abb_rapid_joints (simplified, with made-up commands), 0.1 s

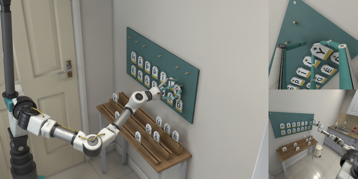R joints 75 52 -56 85 14 -28 -122, 920 -393 467, 100 4 -1, -1 0 -100, 59, tips 0 -35 199, 32 18 200, -32 17 200. Torso joints 257. Base. Camera -220 -1792 1536, 44 73 -52, 86 -51 1
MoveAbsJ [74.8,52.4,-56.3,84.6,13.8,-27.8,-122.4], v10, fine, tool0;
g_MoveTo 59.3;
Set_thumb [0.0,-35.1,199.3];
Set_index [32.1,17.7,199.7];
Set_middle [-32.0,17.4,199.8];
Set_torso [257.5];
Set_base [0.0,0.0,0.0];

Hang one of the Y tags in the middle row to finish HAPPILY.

MoveAbsJ [74.9,52.1,-56.3,84.3,13.6,-27.9,-122.4], v20, fine, tool0;
g_MoveTo 44.8;
Set_thumb [0.0,-35.3,199.3];
Set_index [17.8,15.6,196.6];
Set_middle [-19.8,15.4,196.8];
Set_base [-0.1,0.1,0.0];
